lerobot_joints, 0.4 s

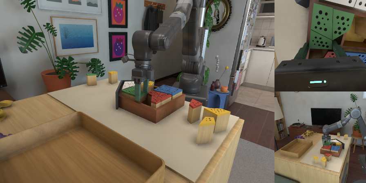R joints 10 39 75 0 66 84, 582 -157 88, 0 0 -100, -100 6 0, 69. Torso joints 433. Base. Camera 1226 74 354, -87 -34 -35, -37 93 2
{"j1.pos": 9.8, "j2.pos": 39.3, "j3.pos": 75.2, "j4.pos": -0.2, "j5.pos": 65.6, "j6.pos": 83.7, "grip.pos": 63, "t1.pos": 432.5, "forward.pos": 0.0, "left.pos": 0.0, "turn_left.pos": 0.0}

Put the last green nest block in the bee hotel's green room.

{"j1.pos": 9.8, "j2.pos": 38.3, "j3.pos": 74.3, "j4.pos": -0.3, "j5.pos": 67.4, "j6.pos": 83.8, "grip.pos": 72, "t1.pos": 432.5, "forward.pos": 0.1, "left.pos": 0.0, "turn_left.pos": 0.0}
